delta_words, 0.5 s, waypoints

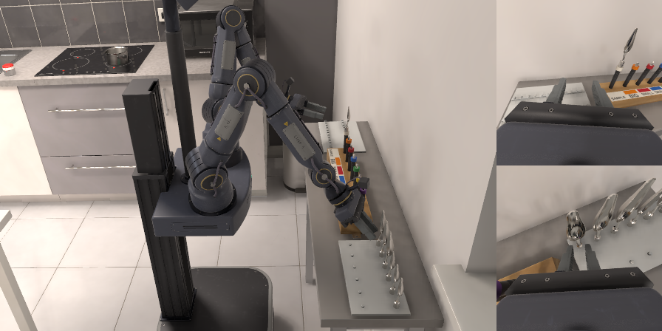R 301 866 1031, 62 75 -25, -38 0 -93, 22. L 236 772 1624, 93 22 -29, -30 0 -96, 50. Base. Camera 916, -3 52 85, 100 5 0

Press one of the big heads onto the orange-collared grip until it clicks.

R right 13 down 14 near 3 cw 1 L right 0 tipaway 0 B500500500
